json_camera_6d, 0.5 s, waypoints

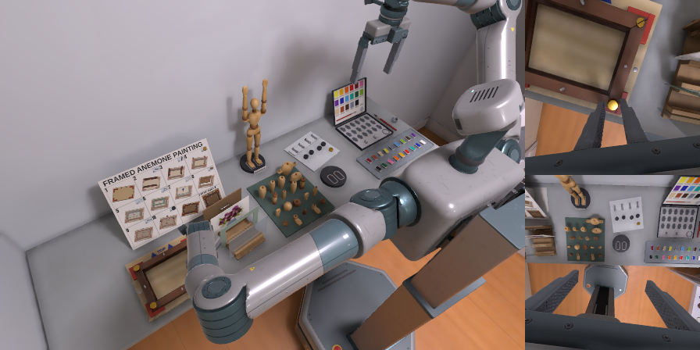R 345 -320 992, -4 65 76, 88 -33 34, 128. L -195 340 1113, -5 64 76, 49 -65 58, 29. Base. Camera 1132, 5 -65 -76
{"right": {"position": [0.345, -0.320, 0.992], "rotation": [-0.470, -0.685, 0.557, 0.881, -0.333, 0.336], "gripper": 0.128}, "left": {"position": [-0.195, 0.340, 1.113], "rotation": [-0.870, -0.403, 0.284, 0.491, -0.650, 0.581], "gripper": 0.029}, "base": [0.000, 0.000, 0.000]}

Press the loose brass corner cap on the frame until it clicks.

{"right": {"position": [0.345, -0.320, 0.992], "rotation": [-0.470, -0.685, 0.557, 0.881, -0.332, 0.336], "gripper": 0.128}, "left": {"position": [-0.196, 0.351, 1.127], "rotation": [-0.870, -0.401, 0.286, 0.491, -0.648, 0.582], "gripper": 0.000}, "base": [0.000, 0.000, 0.000]}
